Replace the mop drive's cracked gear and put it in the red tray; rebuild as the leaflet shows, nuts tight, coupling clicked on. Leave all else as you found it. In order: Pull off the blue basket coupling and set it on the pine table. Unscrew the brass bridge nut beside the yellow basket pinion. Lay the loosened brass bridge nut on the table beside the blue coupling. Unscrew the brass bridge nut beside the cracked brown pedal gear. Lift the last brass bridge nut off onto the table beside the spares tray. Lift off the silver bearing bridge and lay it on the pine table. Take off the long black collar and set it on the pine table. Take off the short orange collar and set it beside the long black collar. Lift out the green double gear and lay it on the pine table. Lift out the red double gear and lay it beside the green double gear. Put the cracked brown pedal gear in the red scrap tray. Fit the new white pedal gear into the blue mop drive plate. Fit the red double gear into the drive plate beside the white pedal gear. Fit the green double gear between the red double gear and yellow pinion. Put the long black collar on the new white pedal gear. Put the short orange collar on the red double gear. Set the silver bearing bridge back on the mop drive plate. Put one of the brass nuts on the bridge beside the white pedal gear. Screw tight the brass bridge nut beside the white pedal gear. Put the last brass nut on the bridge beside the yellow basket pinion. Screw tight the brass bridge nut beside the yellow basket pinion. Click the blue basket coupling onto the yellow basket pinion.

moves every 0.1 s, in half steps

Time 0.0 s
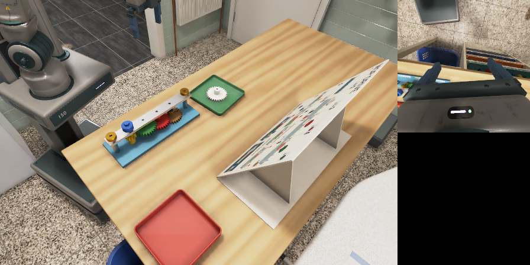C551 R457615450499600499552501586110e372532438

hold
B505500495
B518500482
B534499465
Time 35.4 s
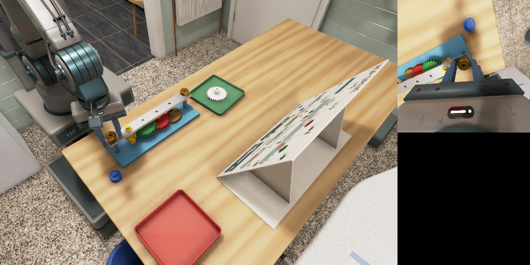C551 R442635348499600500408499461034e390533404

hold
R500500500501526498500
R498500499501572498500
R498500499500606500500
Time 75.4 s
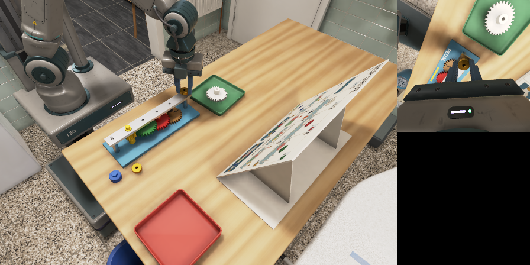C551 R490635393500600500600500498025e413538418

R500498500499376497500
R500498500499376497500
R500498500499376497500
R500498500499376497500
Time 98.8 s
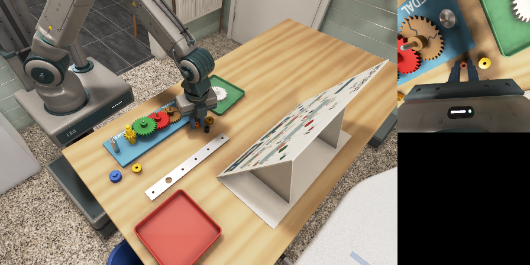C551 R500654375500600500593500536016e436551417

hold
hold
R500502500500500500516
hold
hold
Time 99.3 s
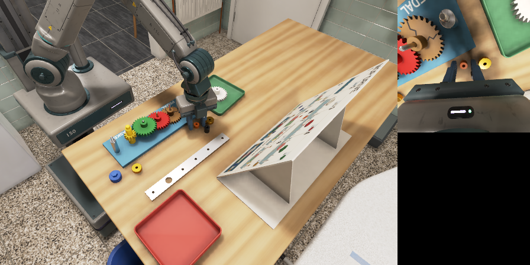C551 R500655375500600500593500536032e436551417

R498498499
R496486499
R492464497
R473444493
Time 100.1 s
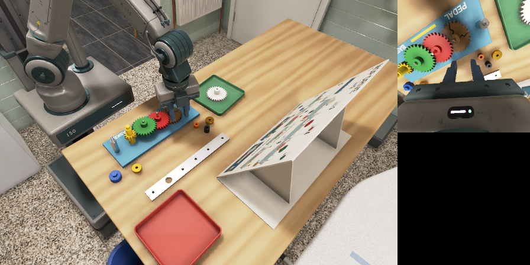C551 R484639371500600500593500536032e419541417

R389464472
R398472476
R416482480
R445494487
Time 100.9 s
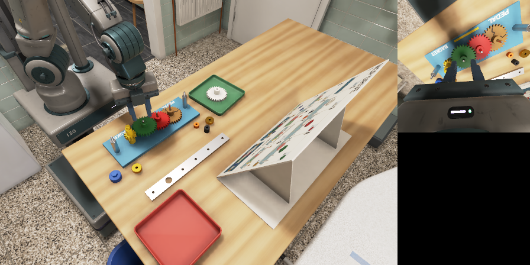C551 R461633366500600500593500536032e398533413

R501518498
R501538498500498500500
R500544500
R500536500
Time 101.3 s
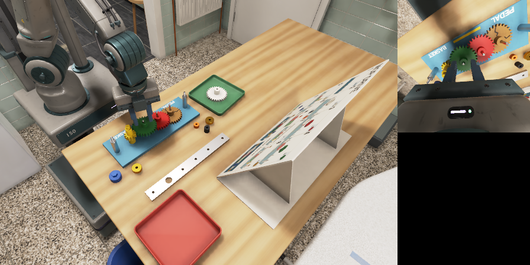C551 R461639365500600500593500537032e402534413

R498520499
hold
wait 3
R500500500500500500468
hold
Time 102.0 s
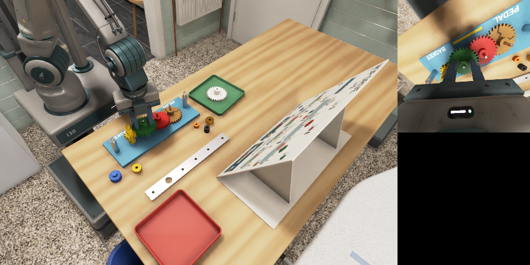C551 R460642365500600500593500537032e404535413

hold
hold
hold
hold
R500496500
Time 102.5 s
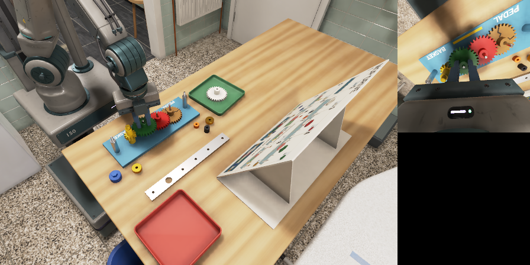C551 R460642365500600500593500537019e404535413

R500480500
R500462500
R500450500
R500448500
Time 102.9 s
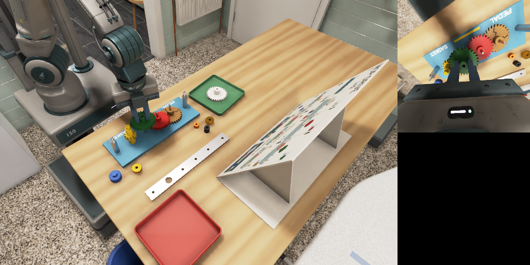C551 R461634365500600500593500537019e400534413

R500446500
R504446495
R520448473
R539458448
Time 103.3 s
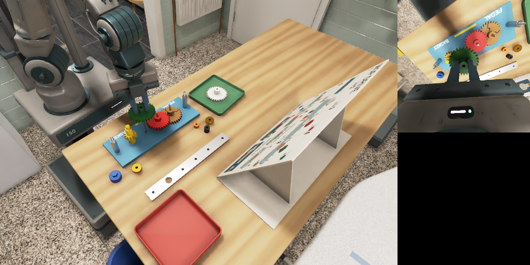C551 R463623362500600500593500536019e396533413

R555486426e590526495
R560516419
R552550429
R540574444499502497500
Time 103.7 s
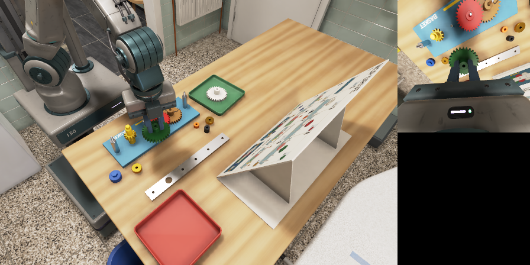C551 R474629347499600501593501536019e416540410

R522578467
R512566485
R501538496
hold
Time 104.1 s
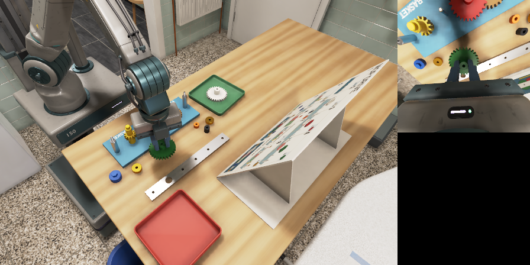C551 R476640344500600500593500536019e424544406

hold
hold
R500516500
R500530500
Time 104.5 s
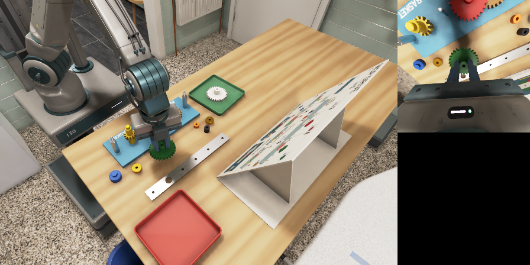C551 R476642344500600500593500536019e425545406

R500532500
R500520500
R499510502
hold
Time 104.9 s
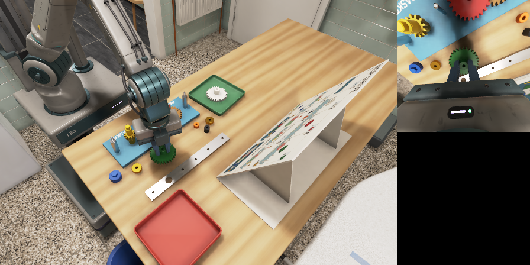C551 R476645344500600500593500536019e426546405

hold
hold
R500502500500500500513
hold
hold
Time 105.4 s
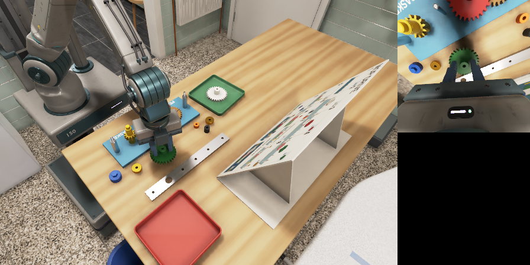C551 R476646344500600500593500536032e427546405

hold
R499498502
R496492518
R491484539
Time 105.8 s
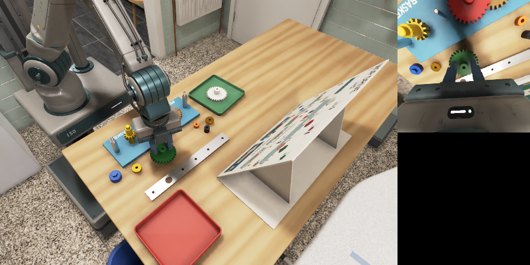C551 R476645345500600500593500536032e426545406

R485472567
R482464585
R478460594
R477460592501500503500
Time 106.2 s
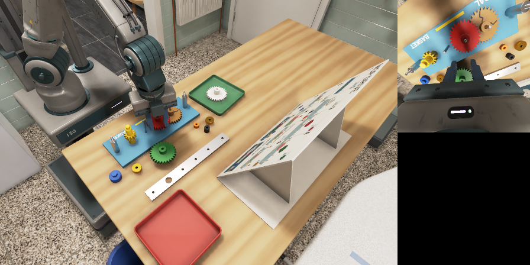C551 R472639361501600500593499536032e413538413

R482468578
R486476559
R493486533
hold
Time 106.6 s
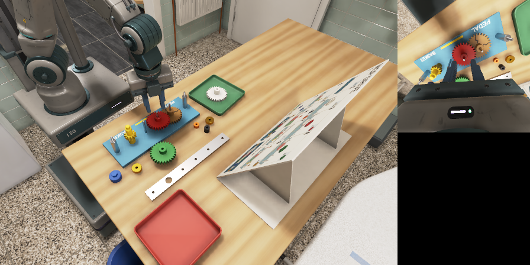C551 R469633374500600500593500536032e403535416

hold
hold
R500526500e518504508
R502550501
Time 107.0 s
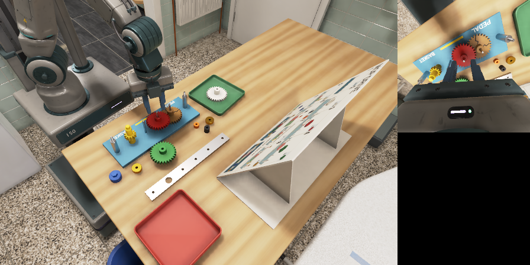C551 R469636374500600500593500536032e404535417

R502560501
R500550500
R498530499
hold
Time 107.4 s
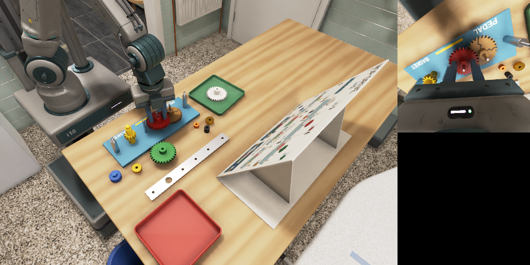C551 R470645374499600500593500536032e410537417

hold
hold
hold
R500500500500500500468
hold
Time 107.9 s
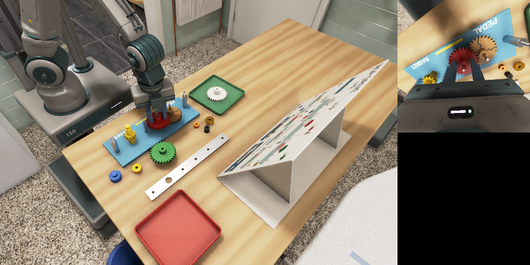C551 R470645374500600500593500536020e410537417

hold
hold
R500496500
R500482500
R500464500
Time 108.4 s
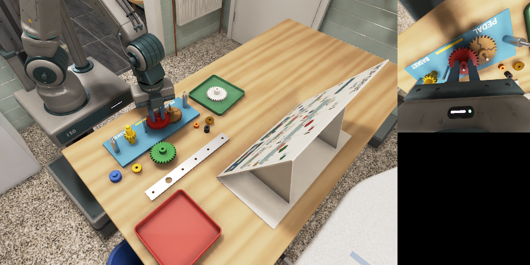C551 R470644374500600500593500536019e409537417

R500452500
R500450500
R500450500
R503450497
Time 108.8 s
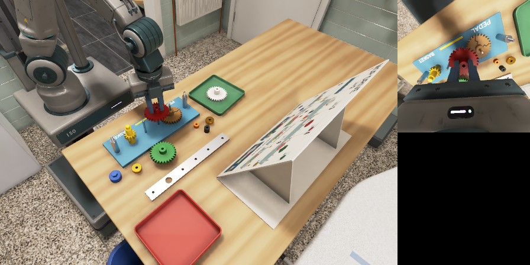C551 R470634374500600500593500536019e403535417

R520454486
R543464473
R562498460
R571534453
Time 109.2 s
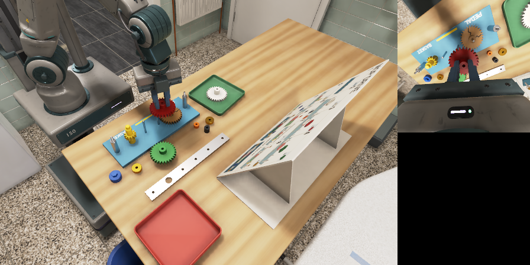C551 R477627369499600500593500536019e410537416

R573558449e604548491
R569560452e596550486
R553556463e573542485
R536548476e548532485
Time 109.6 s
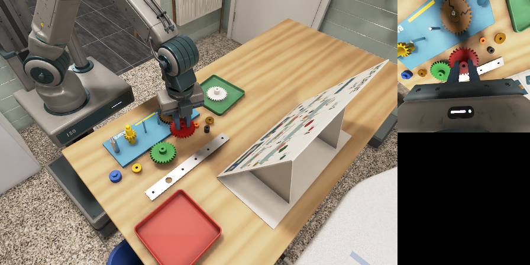C551 R491639360499600500593501536019e429546413

R517530489e523516493
R506510496e507506498
hold
hold
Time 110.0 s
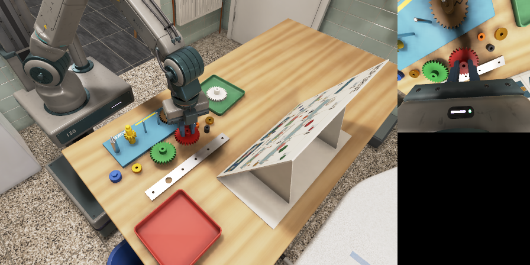C551 R493643359500600500593500536019e432549412

R498500499
R498502499
R500514500
R501528503
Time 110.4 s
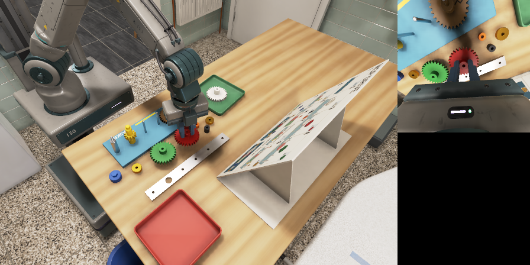C551 R493645359499600500593500536019e432549412

R501530503
R500522500
hold
R500504500
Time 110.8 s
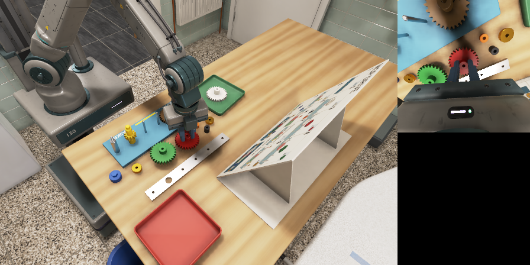C551 R493649359499600500593500536019e434550412

R500500500
hold
R500500500501500498513
hold
R500500500500500500500
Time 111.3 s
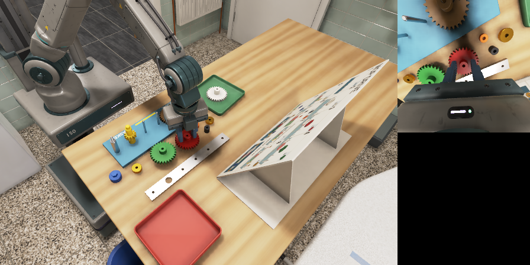C551 R493649359500600500593500536032e434550412

hold
R497498501
R491490514
R481480531
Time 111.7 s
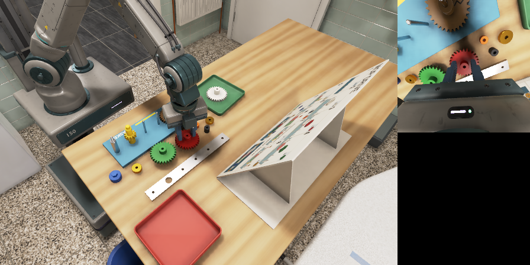C551 R492648361500600500593500536032e433549412

R469466553
R460456567
R454450577
R455452575
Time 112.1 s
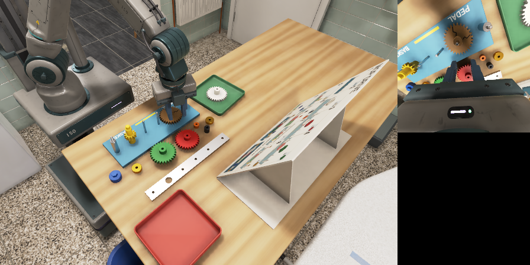C551 R484639374500600500593500536032e420541418

R460460562
R469470547
R485484526
R495494509
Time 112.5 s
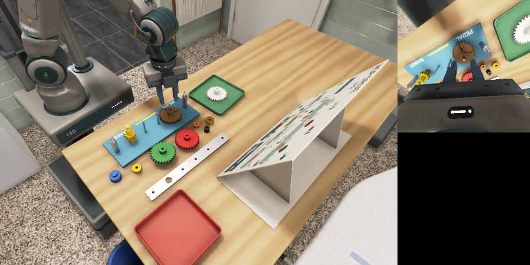C551 R479633383500600500593500536032e408536420

R501500503
hold
R500504500
R500530500e520508509
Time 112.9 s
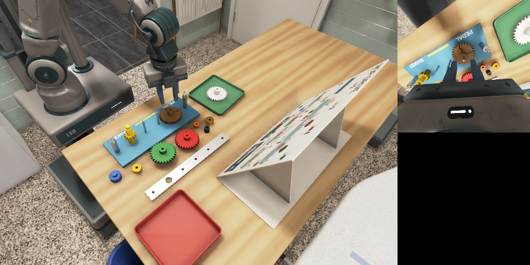C551 R479634383500600500593500536032e408536420

R500558500
R501570503
R500560500
R498536499
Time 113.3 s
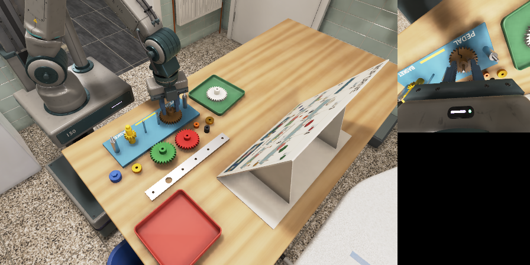C551 R479647383500600500593500536032e415539422

hold
hold
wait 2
R500500500500500500468
hold
